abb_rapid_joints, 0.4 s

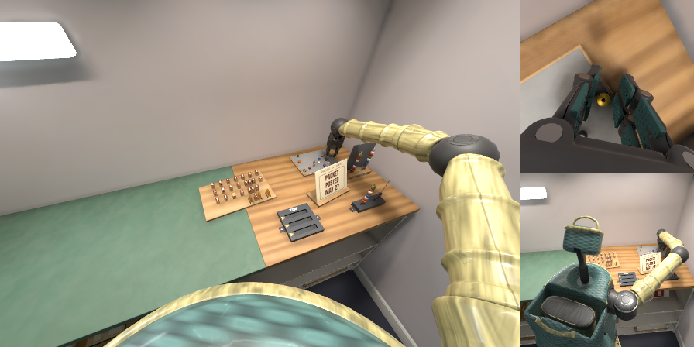R joints 97 28 59 59 90 55 -124, 1057 -305 41, 38 -15 -91, -35 -94 0, 28. Torso joints 665. Base. Camera 132 11 669, 73 10 -68, 14 -99 0
MoveAbsJ [97.1,27.8,59.0,58.8,89.6,55.0,-123.9], vmax, fine, tool0;
g_MoveTo 28.1;
Set_torso [664.8];
Set_base [0.0,0.0,0.0];

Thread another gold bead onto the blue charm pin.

MoveAbsJ [97.0,27.8,59.0,58.6,89.6,55.0,-124.0], vmax, fine, tool0;
g_MoveTo 16.4;
